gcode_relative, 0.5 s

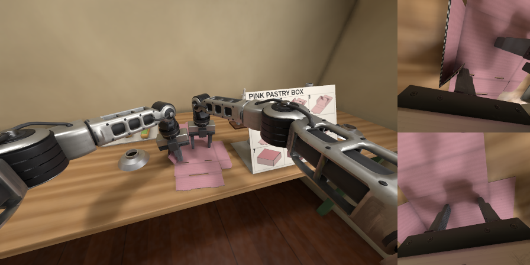R 603 -119 15, 1 0 -100, -7 -100 0, 65. L 531 -17 24, -1 -17 -98, -5 -98 17, 0. Base. Camera 125 -17 415, 82 -16 -56, -19 -98 0

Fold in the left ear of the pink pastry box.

T1 G91 G1 X0.0 Y0.0 Z0.0 A0.0 B0.0 C0.0 S65.0
T2 G91 G1 X0.6 Y-30.5 Z10.5 A-11.4 B0.8 C-0.1 S0.0
